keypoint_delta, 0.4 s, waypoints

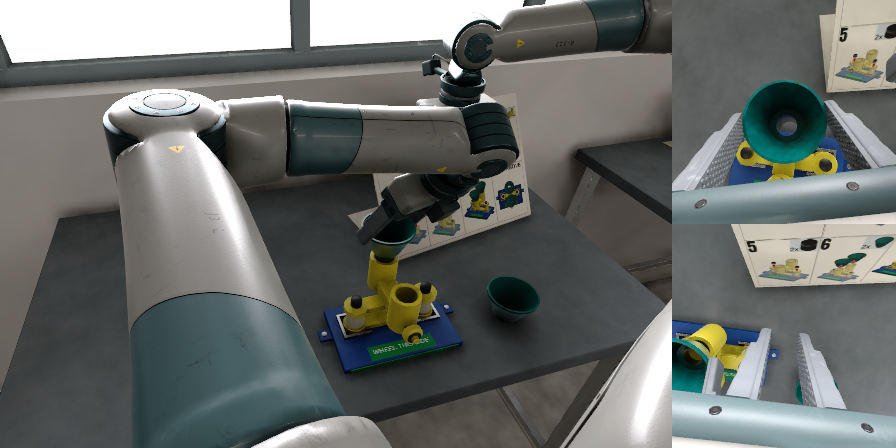R 205 430 675, 0 100 0, 96 0 29, 30. L 102 446 575, -28 85 45, 85 0 53, 91. Camera 638, 2 61 79, 100 -3 0

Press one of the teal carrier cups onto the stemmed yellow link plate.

R500500500 L501517500491499494508499504
